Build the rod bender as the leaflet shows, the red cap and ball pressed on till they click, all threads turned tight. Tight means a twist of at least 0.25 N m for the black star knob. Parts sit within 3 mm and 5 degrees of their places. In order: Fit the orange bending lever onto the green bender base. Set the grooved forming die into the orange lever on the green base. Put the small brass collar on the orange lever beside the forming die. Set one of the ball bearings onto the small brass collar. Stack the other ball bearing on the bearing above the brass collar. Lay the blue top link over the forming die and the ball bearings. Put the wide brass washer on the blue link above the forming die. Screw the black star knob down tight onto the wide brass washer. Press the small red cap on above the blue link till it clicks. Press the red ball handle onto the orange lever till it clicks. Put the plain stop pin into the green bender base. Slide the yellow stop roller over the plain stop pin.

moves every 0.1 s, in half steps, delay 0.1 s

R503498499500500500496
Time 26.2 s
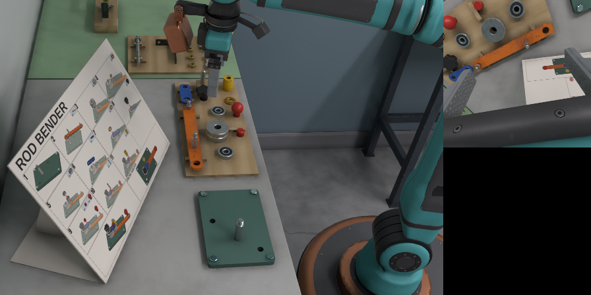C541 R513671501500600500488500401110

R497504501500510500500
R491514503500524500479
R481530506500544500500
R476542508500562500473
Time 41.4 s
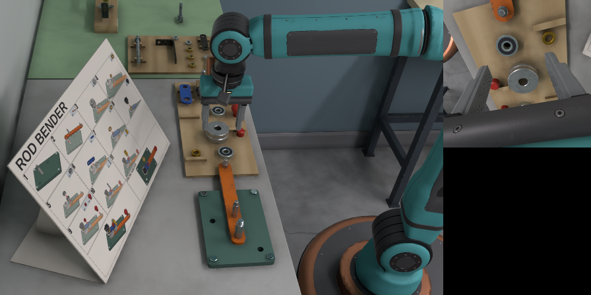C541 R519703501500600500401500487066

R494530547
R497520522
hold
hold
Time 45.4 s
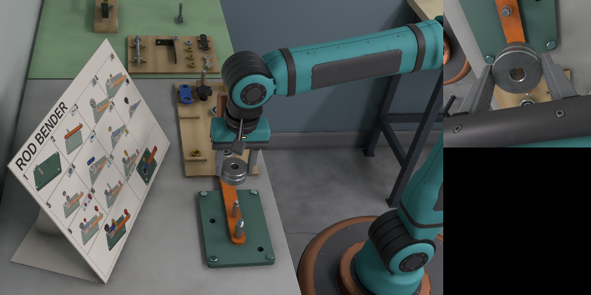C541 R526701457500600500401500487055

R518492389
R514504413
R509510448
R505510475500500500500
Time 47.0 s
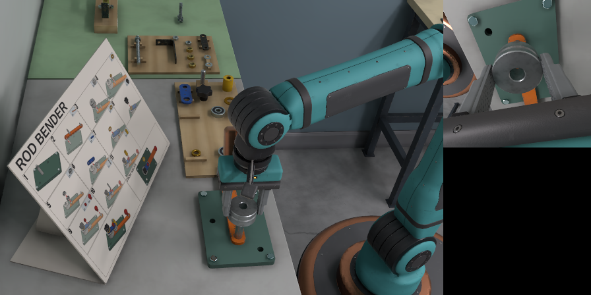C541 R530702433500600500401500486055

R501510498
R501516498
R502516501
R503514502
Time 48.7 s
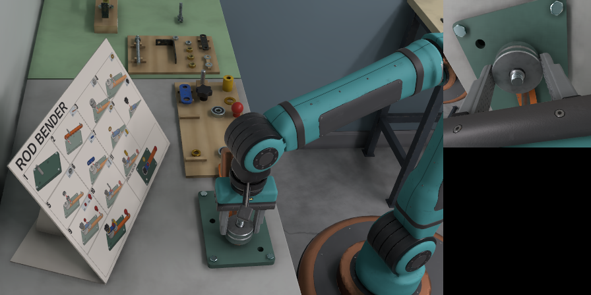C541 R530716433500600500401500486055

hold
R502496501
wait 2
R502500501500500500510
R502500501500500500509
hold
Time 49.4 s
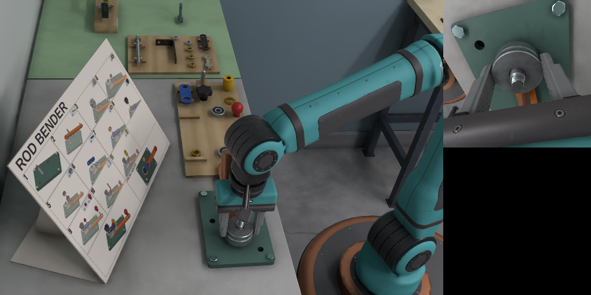C541 R530717433500600500401500486057

hold
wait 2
R502480501
R502460501
R502438501
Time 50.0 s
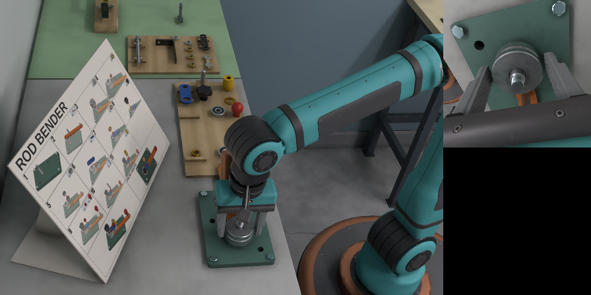C541 R530717433500600500401500486064

R501430506500500500495
R491434530
R479450563500500500481
R464474599
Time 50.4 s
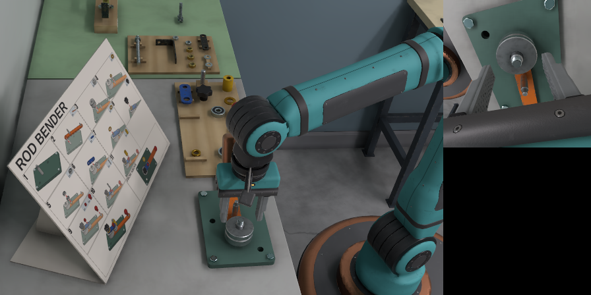C541 R529705434500600500401500486059

R455494622500500500488
R452506634
R450510638
R449512639
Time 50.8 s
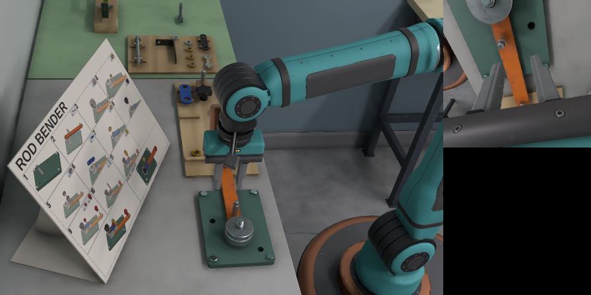C541 R522703454500600500401500486033

R449514639
R451516636
R453518630
R460524608
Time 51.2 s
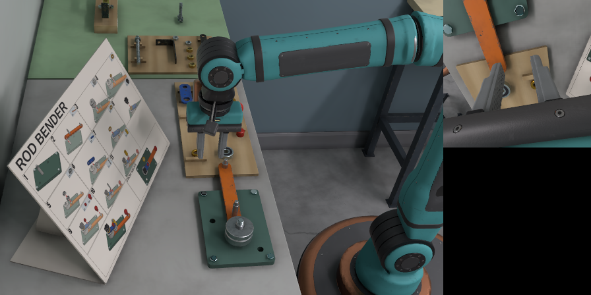C541 R512705479500600499401500486033

R470528583
R483526549
R494518523
R498510506
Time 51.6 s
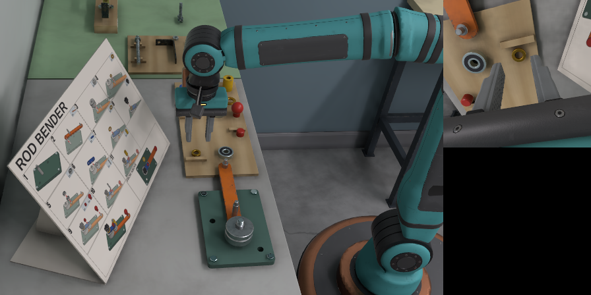C541 R506710495500600499401500486033

R500504500
hold
hold
hold
hold
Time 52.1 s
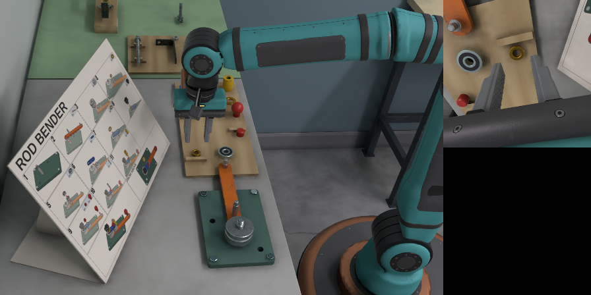C541 R506711496500600500401500486033

hold
R503498499
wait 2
R503514499
R503530499
R503548499
R502550501
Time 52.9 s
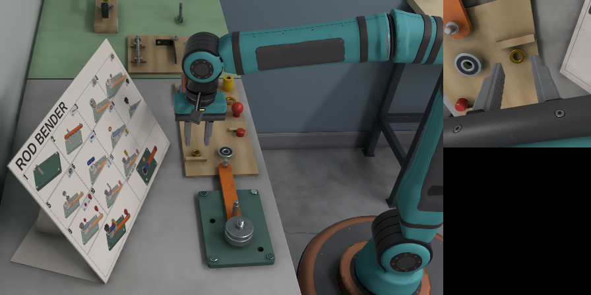C541 R506715496500600500401500486033

R502542501
R503526502
R503510499
hold
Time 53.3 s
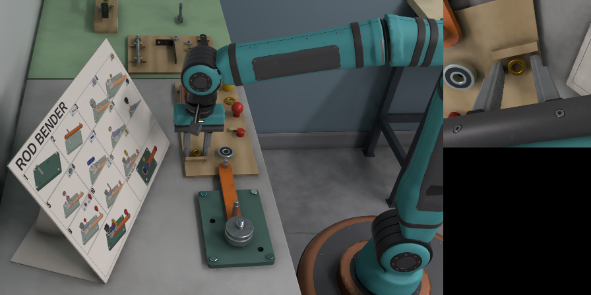C541 R506722496500600500401500486033

hold
hold
R502498501500500500476
hold
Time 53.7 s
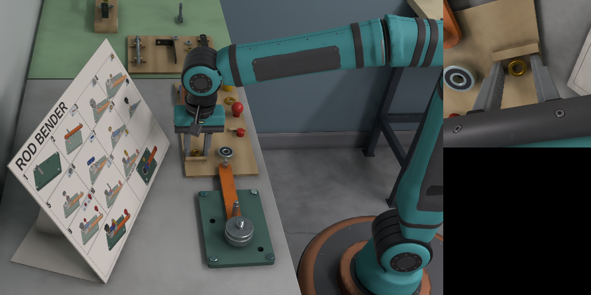C541 R506723496500600500401500486031

hold
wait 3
R503480499
R505462493
R516442470
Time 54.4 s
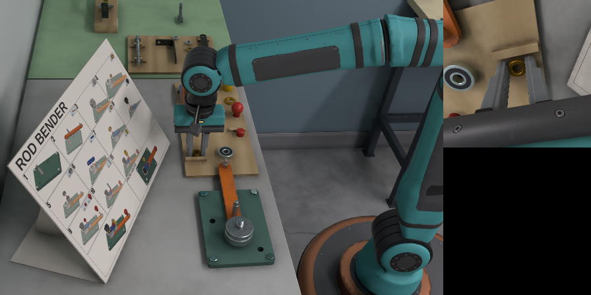C541 R506722496500600500401500486021

R529436440
R544438404
R553446384
R559456371
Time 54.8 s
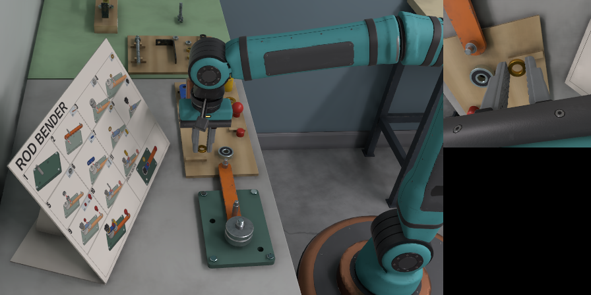C541 R510712487500600501401500486021

R560460369
R560466369
R558472375
R551490394
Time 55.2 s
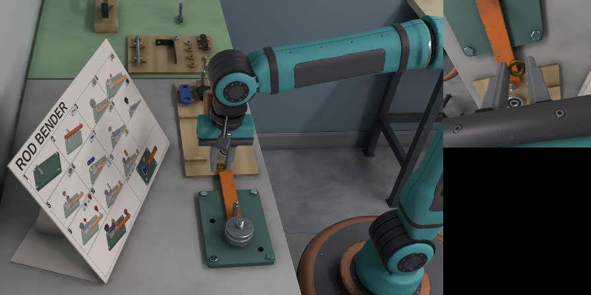C541 R520704464500600501401500486021

R538508419
R523518453
R510518478
hold
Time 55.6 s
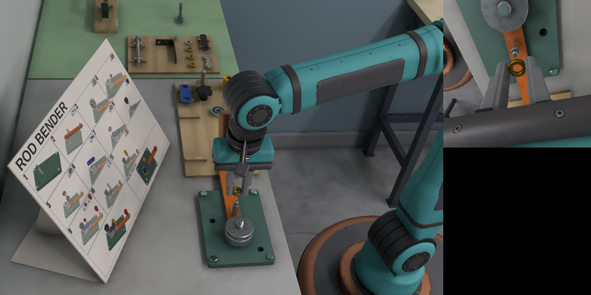C541 R528704447500600501401500486021

hold
hold
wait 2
R503506499
R504514501
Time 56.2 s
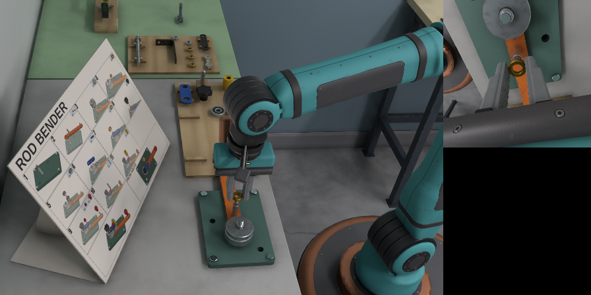C541 R528706447500600500401500486021

R504520501
R502518501
R500516500
R502516501
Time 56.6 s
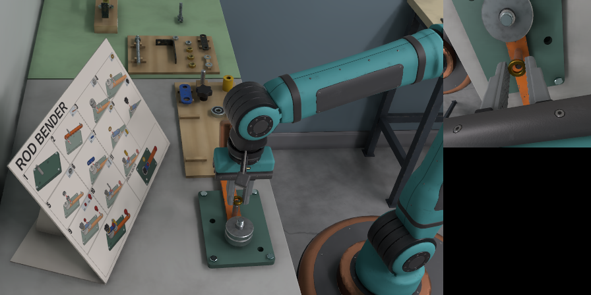C541 R528709447500600500401500486021

R503514499
R503510499
hold
hold
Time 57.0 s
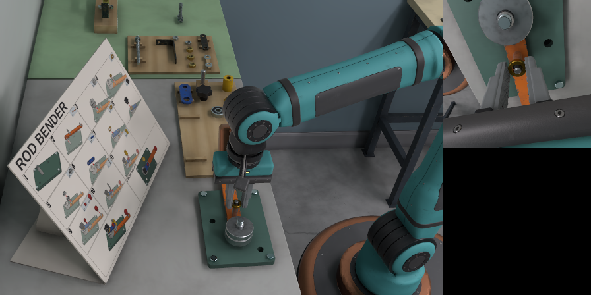C541 R528711446500600500401500486021

hold
hold
R503510502
R503524502
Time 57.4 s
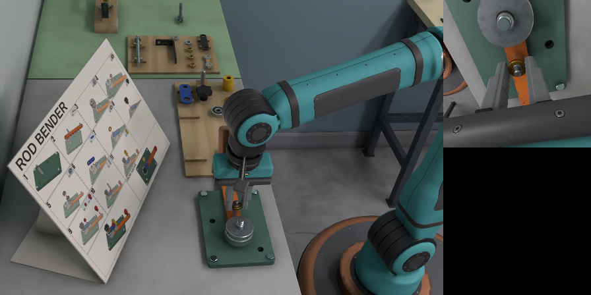C541 R528712446500600500401500486021

R502534501
R502536501
R502528501
R502516501
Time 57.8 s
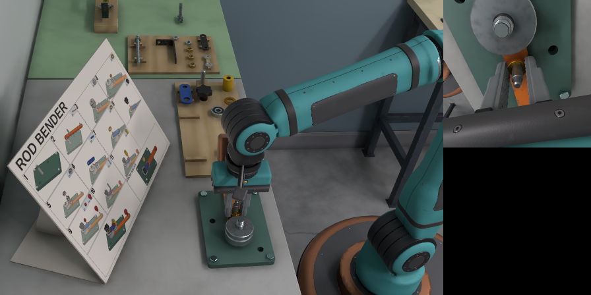C541 R528719446500600500401500486021

R502504501
hold
hold
R502500501500500500510
R502500501499500502509
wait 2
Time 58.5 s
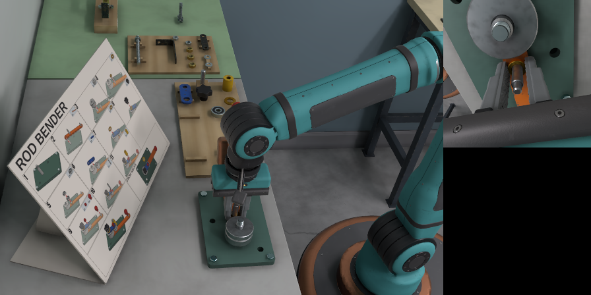C541 R528720447500600500401500486021

hold
hold
hold
hold
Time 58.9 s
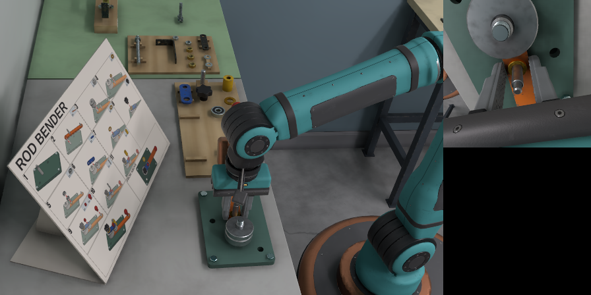C541 R528720447500600500401500486030

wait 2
R503482499
R503462499
R502438501500500500500
R502426504500500500503
R501426520
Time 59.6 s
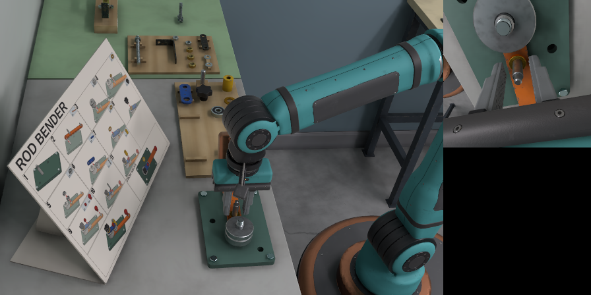C541 R528715446500600500401500486030

R500436543500500500511
R494460583
R492484615500500500506
R487502639
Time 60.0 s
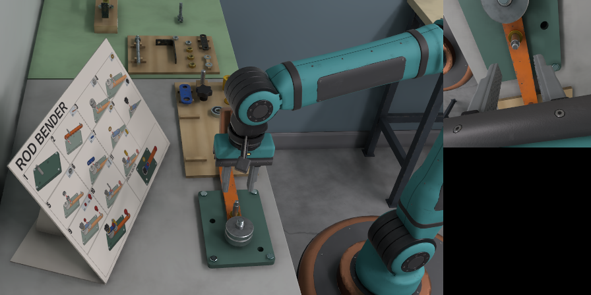C541 R527703453500600500401500486041

R489512647
R490518646
R490522639
R492526618
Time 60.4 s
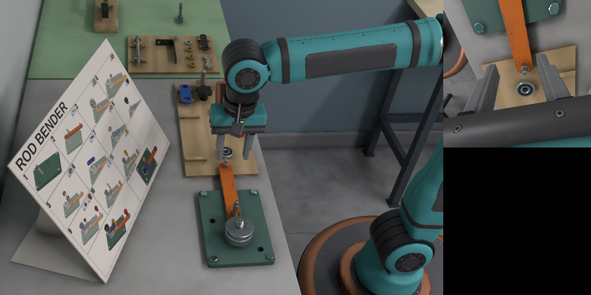C541 R525705479500600499401500486047

R494530590
R497526554
R499520526
hold
